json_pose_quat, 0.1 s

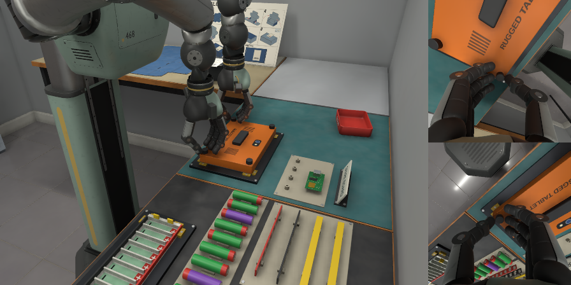R 356 -102 54, 2 3 -100, 58 82 3, 17, tips 0 -18 145, 23 17 147, 0 17 147, -23 17 147. L 357 97 55, 2 2 -100, -90 -43 -2, 17, tips 0 18 145, 23 -17 146, 0 -17 146, -23 -16 146. Base. Camera 669 -722 467, -36 79 -50, 91 41 -1
{"right": {"position": [0.356, -0.102, 0.054], "rotation": [0.006, 0.303, 0.953, 0.016], "gripper": 0.017, "thumb": [0.000, -0.018, 0.145], "index": [0.023, 0.017, 0.147], "middle": [0.000, 0.017, 0.147], "ring": [-0.023, 0.017, 0.147]}, "left": {"position": [0.357, 0.097, 0.055], "rotation": [0.012, -0.845, 0.535, -0.002], "gripper": 0.017, "thumb": [0.000, 0.018, 0.145], "index": [0.023, -0.017, 0.146], "middle": [0.000, -0.017, 0.146], "ring": [-0.023, -0.016, 0.146]}, "base": [0.000, 0.000, 0.000]}

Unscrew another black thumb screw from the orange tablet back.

{"right": {"position": [0.356, -0.102, 0.053], "rotation": [0.007, 0.420, 0.907, 0.015], "gripper": 0.007, "thumb": [0.000, -0.013, 0.145], "index": [0.023, 0.012, 0.147], "middle": [0.000, 0.011, 0.147], "ring": [-0.023, 0.012, 0.147]}, "left": {"position": [0.357, 0.097, 0.054], "rotation": [0.009, -0.770, 0.638, -0.003], "gripper": 0.008, "thumb": [0.000, 0.013, 0.145], "index": [0.023, -0.013, 0.146], "middle": [0.000, -0.012, 0.146], "ring": [-0.023, -0.010, 0.146]}}
